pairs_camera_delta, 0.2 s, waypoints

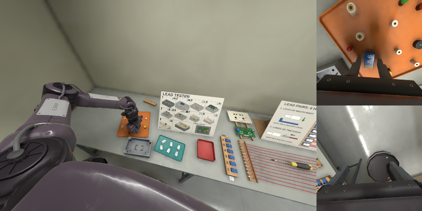R 446 525 331, 0 66 75, -49 65 -57, 110. L -167 186 810, 0 66 75, 57 -61 54, 43. Base. Head 23 49. Camera 757, 0 -66 -75

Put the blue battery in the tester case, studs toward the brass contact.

R: position x=+0 y=+0 z=+0 | L: position x=-1 y=+4 z=+4 rotation rx=+0.1 ry=+0.0 rz=+0.0 | base forward=+0 left=+0 turn_left=+0.0
